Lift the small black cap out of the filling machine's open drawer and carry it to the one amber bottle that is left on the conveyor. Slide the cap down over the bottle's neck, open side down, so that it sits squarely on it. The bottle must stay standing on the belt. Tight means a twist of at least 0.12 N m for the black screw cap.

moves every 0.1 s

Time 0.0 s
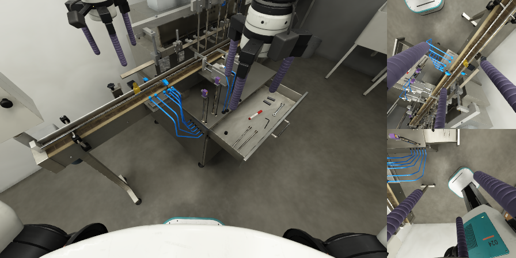C556 R528566323500600500600500498116e613508274 L440569368500600500400500502116e393505281

R500499499 L500499499
R502505501500501501500
R504514505501502502500
R507524510501503503500
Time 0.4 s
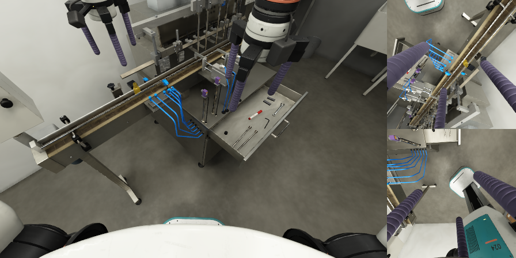C556 R529570325498600501600502496116e614510274 L440569368500600500400500502116e393505281

R510532514502504504490 L501499499
R512539517502505506500
R513543518502505506480
R513545519503506506500 L501499498
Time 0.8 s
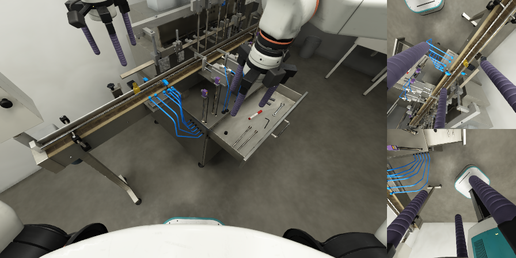C556 R534588333490599503599510489096e622520277 L440569368500600500400500502116e393505281

R512545519503506506490
R513545519503506506500
R513544520503506506490
R513544519503506507500
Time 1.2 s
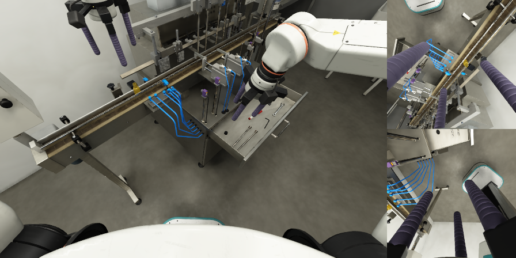C556 R539609342481598508596520480076e629532280 L440569368500600500400500502116e393505281

R513544519503506507489
R513544520503506506500
R512544520503506506490
R512544520503506506500
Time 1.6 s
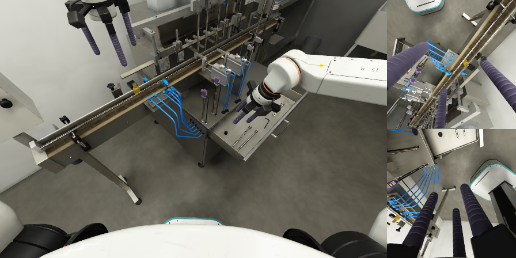C556 R545629351473595513591530473055e634544280 L440569368500600500400500502116e393505281

R513544521503505506490
R513544521503506506500
R512544520503506506500
R512544520503506506500
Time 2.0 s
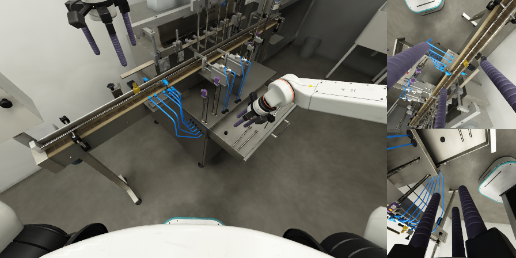C556 R550649361466592518586539466045e636554282 L440569368500600500400500502116e393505281

R512544521503506506500
R512544521503506506500
R512544521503506506500
R511544522503506506500
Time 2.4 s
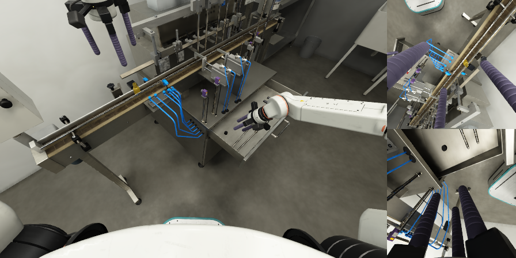C556 R556669370459588525578547460045e636565286 L440569368500600500400500502116e393505281

R510543522503506506500
R510544522503506506500
R509543522503506507500
R507542522503506506500
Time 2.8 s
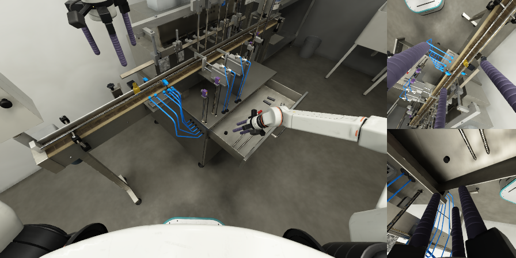C556 R560689380453583531570556455045e633578291 L440569368500600500400500502116e393505280

R505540521503506505500e486534512
R501539521503504504500e483537512
R496541523502502502500e477540515
R492541522
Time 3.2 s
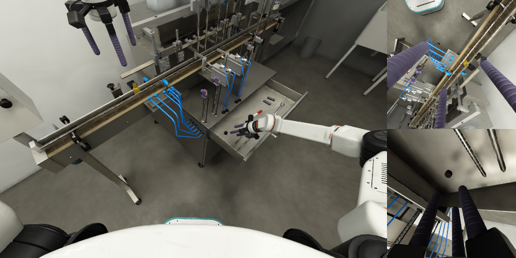C556 R560708389451580534565560453045e626594296 L440569368500600500400500502116e392505281

R487534520
R486527517
R487518513
R490511509
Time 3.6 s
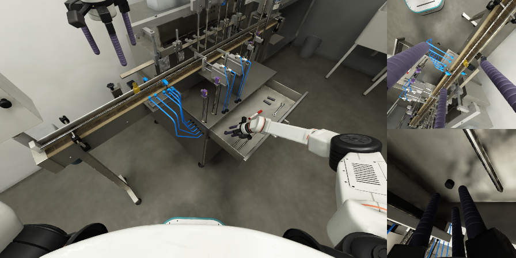C556 R555720396451580535565560453045e615607301 L440569368500600500400500502116e393505280

R493506506
R496504502
R497500501
hold
